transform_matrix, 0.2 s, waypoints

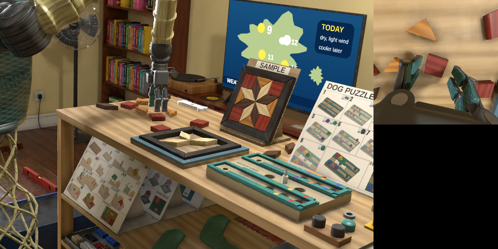R 711 -134 958, 0 0 -100, -47 -88 0, 69. Base. Camera -739 -1576 1486, 72 64 -28, 68 -73 7
matrix: 0.882 -0.471 0.005 0.711 -0.471 -0.882 -0.005 -0.134 0.006 0.002 -1.000 0.958; gripper: 0.069
base: 0.000 0.000 0.000

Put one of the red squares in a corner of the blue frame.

matrix: 0.878 -0.479 0.004 0.711 -0.479 -0.878 -0.004 -0.134 0.006 0.002 -1.000 0.945
